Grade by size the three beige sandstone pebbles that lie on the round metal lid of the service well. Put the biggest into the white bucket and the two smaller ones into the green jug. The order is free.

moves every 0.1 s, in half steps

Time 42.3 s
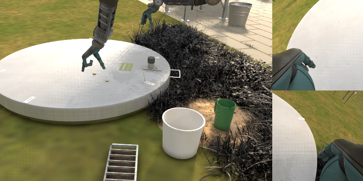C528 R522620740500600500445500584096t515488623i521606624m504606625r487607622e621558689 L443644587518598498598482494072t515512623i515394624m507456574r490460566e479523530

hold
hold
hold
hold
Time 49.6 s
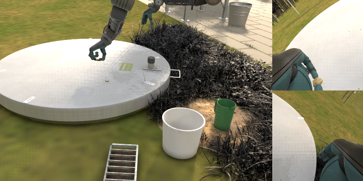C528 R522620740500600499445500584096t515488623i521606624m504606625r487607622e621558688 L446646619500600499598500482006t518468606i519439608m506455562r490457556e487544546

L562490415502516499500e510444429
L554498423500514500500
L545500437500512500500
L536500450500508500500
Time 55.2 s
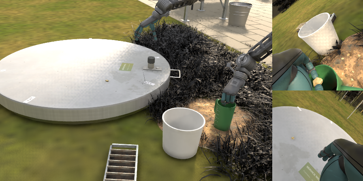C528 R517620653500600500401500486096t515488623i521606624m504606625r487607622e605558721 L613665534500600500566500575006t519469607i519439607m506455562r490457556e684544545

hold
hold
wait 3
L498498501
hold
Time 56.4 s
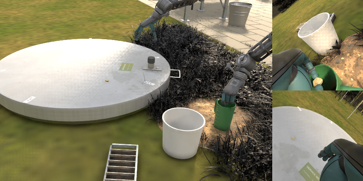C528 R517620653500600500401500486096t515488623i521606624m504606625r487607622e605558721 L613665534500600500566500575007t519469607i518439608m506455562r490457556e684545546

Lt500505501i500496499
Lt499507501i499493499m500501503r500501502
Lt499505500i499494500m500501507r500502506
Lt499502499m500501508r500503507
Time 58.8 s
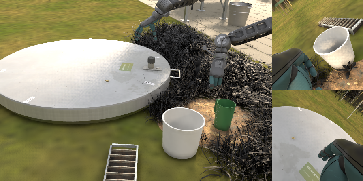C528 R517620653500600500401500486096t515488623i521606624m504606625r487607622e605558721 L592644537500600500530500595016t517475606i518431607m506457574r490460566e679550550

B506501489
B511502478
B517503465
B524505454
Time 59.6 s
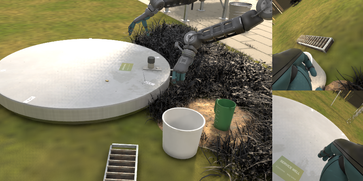C528 R505620680500600500401500512096t515488623i521606624m504606625r487607622e608558723 L548644548500600500554500584016t517475606i518431607m506457574r490460566e640550540

B541518418
B541520416
B540523416
B538525418
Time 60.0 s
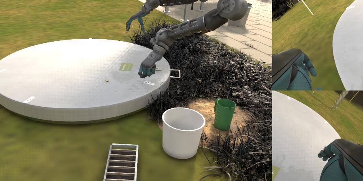C528 R501620702500600500406500535096t515488623i521606624m504606625r487607622e610558720 L511644564500600500572501569016t517475606i518431607m506457574r490460566e599550535

B534526421
B530525427
B525523435
B520521444
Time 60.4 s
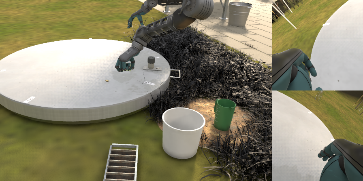C528 R502620717500600499415500553096t515488623i521606624m504606625r487607622e613558714 L485644580500600500584501554016t517475606i518431607m506457574r490460566e563550535

B515518454
B511514465
B507509477
hold
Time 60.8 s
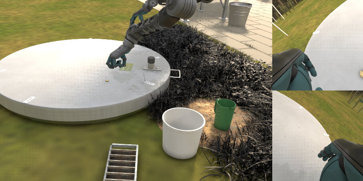C528 R504620723500600499420500560096t515488623i521606624m504606625r487607622e615558709 L475644587500600500589501546016t517475606i518431607m506457574r490460566e546550536

hold
hold
hold
hold
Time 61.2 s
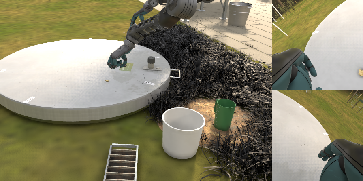C528 R505620724500600500420500560096t515488623i521606624m504606625r487607622e615558709 L476644588500600500589500546016t517475606i518431607m506457574r490460566e546550536

hold
hold
hold
hold
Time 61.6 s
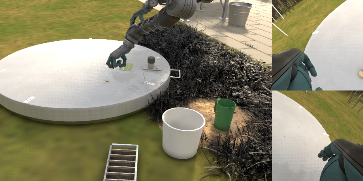C528 R505620724500600500420500560096t515488623i521606624m504606625r487607622e615558709 L475644588500600500589500546016t517475606i518431607m506457574r490460566e546550536

hold
hold
L490504516500496500500
L479510534500490500500
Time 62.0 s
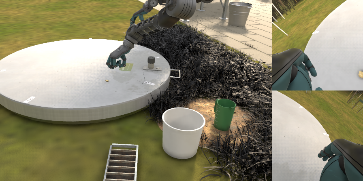C528 R505620723500600500420500560096t515488623i521606624m504606625r487607622e615558709 L474645589500600500588500547016t517475606i518431607m506457574r490460566e546550537

L468518557500484500500
L460524570500478500500
L458534575500472500500
L458544571500468500500
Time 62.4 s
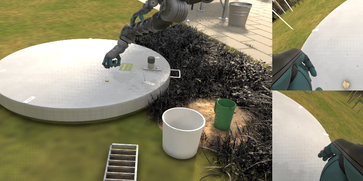C528 R505620724500600500420500560096t515488623i521606624m504606625r487607622e615558709 L467651603500600500579500561016t517475606i518431607m506457574r490460566e541559554

L466558558500470500500
L475566545500474500500e443512595
L486564527500480500500e442502569
L491554509500486500500e456496552
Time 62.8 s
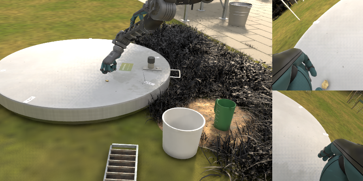C528 R505620724500600500420500560096t515488623i521606624m504606625r487607622e615558709 L462663611500600500567500574016t517475606i518431607m506457574r490460566e531562574

L499542498
L503530496
L504516498
hold
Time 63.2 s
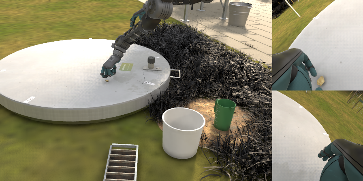C528 R505620723500600500420500560096t515488623i521606624m504606625r487607622e615558709 L462668611500600500566500575016t517475606i518431607m506457574r490460566e528561580

L500500500
hold
hold
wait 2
L502502499
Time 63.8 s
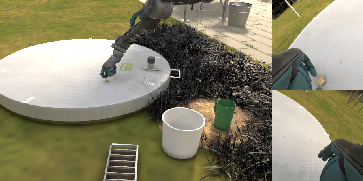C528 R505620723500600500420500560096t515488623i521606624m504606625r487607622e615558709 L462668611500600500566500575016t517475606i518431607m506457574r490460566e528561580

hold
hold
hold
L496506495
L491512491
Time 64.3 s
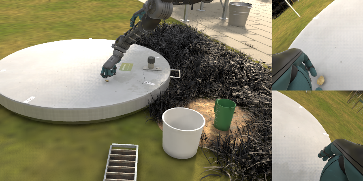C528 R505620723500600500420500560096t515488623i521606624m504606625r487607622e615558709 L462669611500600500566500575016t517475606i518431607m506457574r490460566e528561580

L487514486498500501500
L488514488
L492518493
L498522496
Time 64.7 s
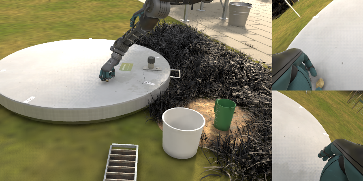C528 R505620723500600500420500560096t515488623i521606624m504606625r487607622e615558709 L460672608500600499566501575016t517475606i518431607m506457574r490460566e525561583

L500520500
L503516501
hold
Li499500501
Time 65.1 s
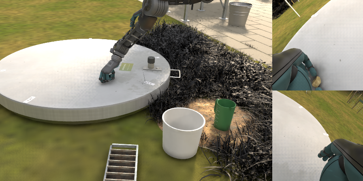C528 R505620723500600500420500560096t515488623i521606624m504606625r487607622e615558709 L460675608500600500566500575015t517474606i518432607m506457574r490460566e523560586

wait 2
Lt501496500i500504501
L502502499
Lt501496500
Li500504501
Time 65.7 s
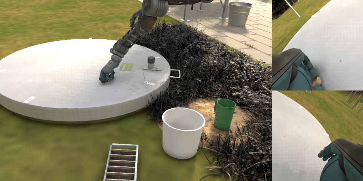C528 R504620723500600500420500560096t515488623i521606624m504606625r487607622e615558709 L459675608500600500566501575011t517471606i518435607m506457574r490460566e523560586

Lt500498501i500504501
Lt500502501i501504501
Lt499504500i500504500
Li501504500
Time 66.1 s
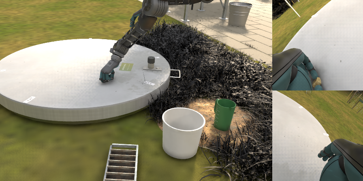C528 R504620723500600500420500560096t515488623i521606624m504606625r487607622e615558709 L459675608500600499566501575008t517471606i518440607m506457574r490460566e523560586

Lt500502500i500504500
Li500504501
Li500504501
Li500504501
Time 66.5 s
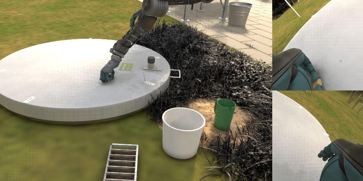C528 R504620723500600500420500560096t515488623i521606624m504606625r487607622e615558709 L459675608499600499566501575007t517473606i519444607m506457574r490460566e523560586

Li501504500
Lt500499500i500501500
Lt500496499i500502499m500500499r500500499
Lt500493498i500503498m500500497r500500497
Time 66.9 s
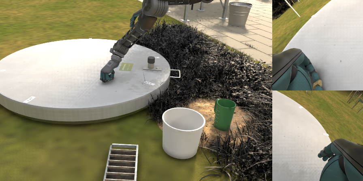C528 R504620723500600500420500560096t515488623i521606624m504606625r487607622e615558709 L459675608500600499566501575006t517472606i519447607m506457574r490460566e523560586

hold
Li501505498m500500497r500500497
Lm500500497r500500497
Lm500500497
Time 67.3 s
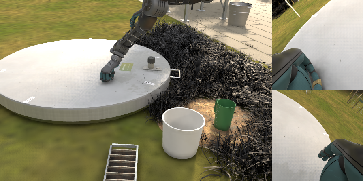C528 R505620723500600500420500560096t515488623i521606624m504606625r487607622e615558709 L460675608500600500566501575002t518468606i519446607m507457570r490460562e523560586

Lm500500497r500500497
hold
Lm500500497r500499497
L500500500
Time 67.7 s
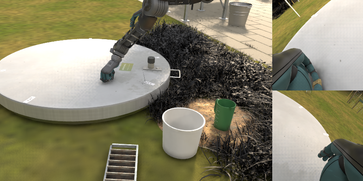C528 R505620723500600500420500560096t515488623i521606624m504606625r487607622e615558709 L460675608500600500566501575002t518468606i519446607m507456567r490460559e523560586

L502494499m500500497r500499498
L502484499
L502468499
L500452500500504500500m500499499r500499499
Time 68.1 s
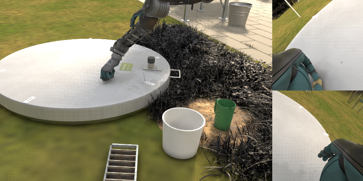C528 R505620724500600500420500560096t515488623i521606624m504606625r487607622e615558709 L460673608500600500566501575002t518468606i519446607m507456564r490459557e525561582

L503434496500512500500
L506420490500520500500
L519416480500528500500
L531420468500534500500
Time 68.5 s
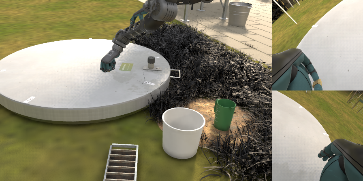C528 R505620724500600500420500560096t515488623i521606624m504606625r487607622e615558709 L461657607500600500575501566002t518468606i519446607m507456563r490458556e533561565

L545436454500536500500e534468380
L554454446500538500500e527458383
L559474443501538497500
L561486442501538497500
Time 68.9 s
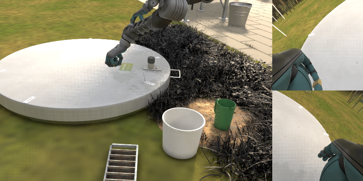C528 R505620723500600499420500560096t515488623i521606624m504606625r487607622e615558709 L472646597500600500589500545002t518468606i519446607m507456563r490458556e539553542

L560494440500536500500
L564500439500536500500e511440420
L564502439502534499500
L560500440502530499500
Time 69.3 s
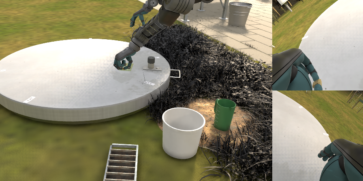C528 R505620724500600500420500560096t515488623i521606624m504606625r487607622e615558709 L484646585500600500598500521002t518468606i519446607m507455563r490458556e542541526

L554500446500526500500
L547500454500520500500
L537500465500514500500e502466472
L527500474500510500500
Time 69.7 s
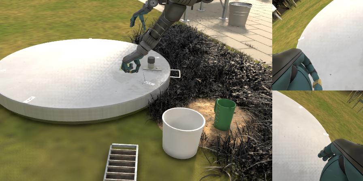C528 R505620723500600500420500560096t515488623i521606624m504606625r487607622e615558709 L493646576500600500600500507002t518468606i519446607m507455563r490458556e544532517

L515500484
hold
L500500500
hold
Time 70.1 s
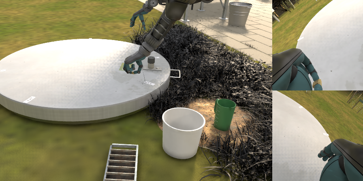C528 R505620723500600500420500560096t515488623i521606624m504606625r487607622e615558709 L496646573500600500600500504002t518468606i519446607m507455563r490458556e544531516

hold
B500499503
B498496510
B495493521
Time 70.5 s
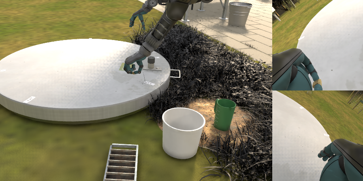C528 R503620722500600500419500559096t515488623i521606624m504606625r487607622e614558709 L497646572500600500600500505002t518468606i519446607m507455563r490458556e546531516

B491489533
B489484545
B486480555
B482479564
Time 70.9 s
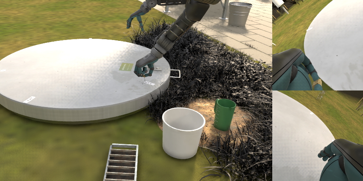C528 R499620713500600500412500548096t515488623i521606624m504606625r487607622e611558714 L513646563500600500598500518002t518468606i519446607m507455563r490458556e565531514

B478477571
B476475578
B473475582
B470477584
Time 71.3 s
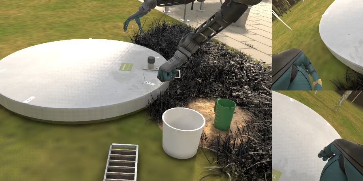C528 R497620693500600500404500527096t515488623i521606624m504606625r487607622e605558719 L543646550500600500592500540002t518468606i519446607m507455563r490458556e603531514

B469478585
B468479584
B468482582
B469486577
